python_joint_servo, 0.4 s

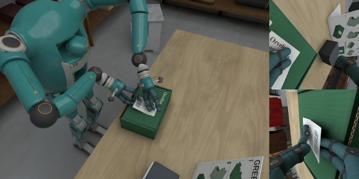R joints 77 44 -83 123 10 -80 -86, 503 -30 912, 81 20 -55, -53 -13 -84, 15, tips 0 -15 145, 12 17 146, -12 17 147. L joints 119 32 -126 91 21 -18 -65, 609 -49 935, 60 -48 -64, 50 -41 77, 88, tips 0 53 146, 12 -51 147, -12 -52 146. Torso joints 472. Base. Camera 795 -555 1674, -33 57 -75, 88 48 -1
right.servo_j([1.342, 0.761, -1.450, 2.142, 0.183, -1.389, -1.507])
right.gripper.move(0.015)
right.move_thumb(0.000, -0.015, 0.145)
right.move_index(0.012, 0.017, 0.146)
right.move_middle(-0.012, 0.017, 0.147)
left.servo_j([2.078, 0.553, -2.200, 1.587, 0.361, -0.319, -1.141])
left.gripper.move(0.088)
left.move_thumb(0.000, 0.053, 0.146)
left.move_index(0.012, -0.051, 0.147)
left.move_middle(-0.012, -0.052, 0.146)
torso.move(0.472)
base.move(0.000, 0.000, 0.000)

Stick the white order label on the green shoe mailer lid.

right.servo_j([1.339, 0.838, -1.440, 2.299, 0.190, -1.471, -1.494])
right.gripper.move(0.014)
right.move_thumb(0.000, -0.016, 0.145)
right.move_index(0.012, 0.016, 0.146)
right.move_middle(-0.012, 0.016, 0.147)
left.servo_j([2.053, 0.558, -2.188, 1.584, 0.340, -0.324, -1.143])
left.gripper.move(0.103)
left.move_index(0.012, -0.068, 0.144)
left.move_middle(-0.012, -0.065, 0.145)
